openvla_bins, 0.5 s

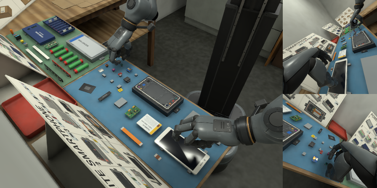R -85 -134 904, 1 68 74, -80 45 -39, 4, tips 17 32 108, 25 60 109, 6 44 75, -13 40 67. L 137 124 602, -33 58 75, 91 39 10, 60, tips 17 -8 124, 27 -84 125, 6 -85 124, -13 -41 67. Camera 604, -1 -67 -74

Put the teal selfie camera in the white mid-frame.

128 136 137 129 128 128 10 128 128 128 128 128 128 128 128 128 128 128 128 128 128 128 128 128 128 160 128 128 128 128 128 128 128 128 128 128 128 128
